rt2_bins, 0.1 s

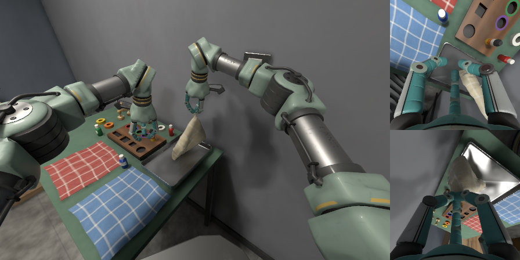R 672 -223 224, 24 0 -97, -54 83 -13, 0, tips 0 -6 146, 6 1 141, -6 8 147. L 631 4 173, 15 12 -98, 99 6 16, 22, tips 0 16 147, 22 -12 147, -14 -8 147. Base. Head -19 35. Camera 111 -30 533, 78 -26 -57, -32 -95 0

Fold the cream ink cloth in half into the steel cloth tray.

0 128 128 128 128 128 128 207 128 128 128 128 128 128 128 128 128 128 126 125 126 128 128 156 128 135 129 130 127 128 126 127 128 128 128 128 128 128
